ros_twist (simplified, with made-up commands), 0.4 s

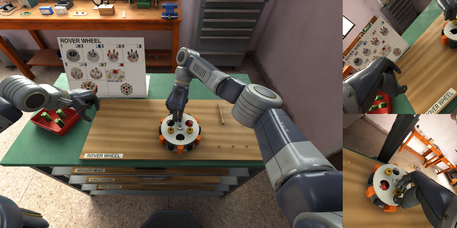R 519 -33 98, -1 0 -100, -94 35 1, 21, tips 16 28 124, 24 65 125, 7 63 125, -10 43 56, -22 42 51. L 474 297 173, 0 0 -100, -96 26 0, 23, tips 15 -20 125, 15 -73 126, 7 -44 74, -10 -40 66, -21 -39 60. Base. Head 0 52. Camera 110 3 639, 61 0 -79, 0 -100 0

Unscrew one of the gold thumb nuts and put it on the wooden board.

right_twist: {linear: {x: -0.001, y: -0.005, z: -0.002}, angular: {x: -0.01, y: -0.01, z: -2.11}}
right_gripper: {position: 0.027}
right_thumb: {thumb_x: -0.002, thumb_y: -0.008, thumb_z: 0.001}
right_index: {index_x: 0.000, index_y: 0.009, index_z: 0.001}
right_middle: {middle_x: 0.000, middle_y: 0.009, middle_z: 0.001}
right_ring: {ring_x: 0.000, ring_y: 0.000, ring_z: 0.000}
right_little: {little_x: 0.000, little_y: 0.000, little_z: 0.000}
left_twist: {linear: {x: 0.000, y: -0.001, z: 0.001}, angular: {x: 0.00, y: 0.00, z: 0.00}}
left_gripper: {position: 0.023}
left_thumb: {thumb_x: 0.000, thumb_y: 0.000, thumb_z: 0.000}
left_index: {index_x: 0.000, index_y: 0.000, index_z: 0.000}
left_middle: {middle_x: 0.000, middle_y: 0.000, middle_z: 0.000}
left_ring: {ring_x: 0.000, ring_y: 0.000, ring_z: 0.000}
left_little: {little_x: 0.000, little_y: 0.000, little_z: 0.000}
cmd_vel: {linear: {x: 0.000, y: 0.000}, angular: {z: 0.000}}
head: {pan: 0.00, tilt: 0.00}
